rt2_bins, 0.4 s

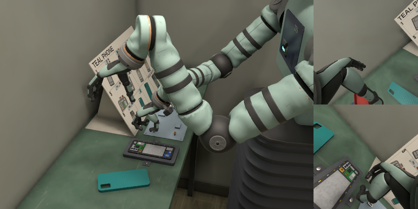R 477 -5 50, -8 1 -100, 98 -16 -8, 12, tips 15 23 90, 14 58 92, 6 37 62. L 535 188 284, 0 0 -100, -100 0 0, 81, tips 13 10 103, 18 -89 104, 3 -90 105. Base. Camera 346 899 695, 9 -86 -51, -99 -11 1

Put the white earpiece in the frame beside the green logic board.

0 118 79 126 124 115 127 230 128 127 128 129 124 128 128 128 128 128 127 128 128 128 128 0 128 128 128 128 128 128 128 128 128 128 128 128
